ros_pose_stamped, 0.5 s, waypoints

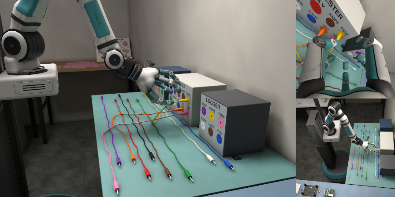R 572 -248 149, 82 -21 -52, -24 -97 2, 66, tips 0 -42 147, 39 -13 147, 24 33 146, -24 33 146, -39 -13 146. Base. Camera 184 -1027 393, 33 90 -29, 94 -35 -1
pose: {position: {x: 0.5717, y: -0.2478, z: 0.1490}, orientation: {x: 0.867, y: -0.103, z: 0.483, w: 0.066}}
gripper: {position: 0.0662}
thumb: {thumb_x: 0.0000, thumb_y: -0.0415, thumb_z: 0.1466}
index: {index_x: 0.0387, index_y: -0.0126, index_z: 0.1467}
middle: {middle_x: 0.0241, middle_y: 0.0333, middle_z: 0.1461}
ring: {ring_x: -0.0241, ring_y: 0.0328, ring_z: 0.1464}
little: {little_x: -0.0386, little_y: -0.0125, little_z: 0.1460}
base: {forward: 0.0000, left: 0.0000, turn_left: 0.000}

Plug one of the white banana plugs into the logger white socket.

pose: {position: {x: 0.5462, y: -0.2941, z: 0.1448}, orientation: {x: 0.944, y: 0.009, z: 0.288, w: 0.161}}
gripper: {position: 0.1080}
thumb: {thumb_x: 0.0000, thumb_y: -0.0629, thumb_z: 0.1467}
index: {index_x: 0.0600, index_y: -0.0192, index_z: 0.1468}
middle: {middle_x: 0.0372, middle_y: 0.0514, middle_z: 0.1462}
ring: {ring_x: -0.0373, ring_y: 0.0516, ring_z: 0.1464}
little: {little_x: -0.0599, little_y: -0.0192, little_z: 0.1461}
base: {forward: 0.0001, left: -0.0002, turn_left: 0.000}
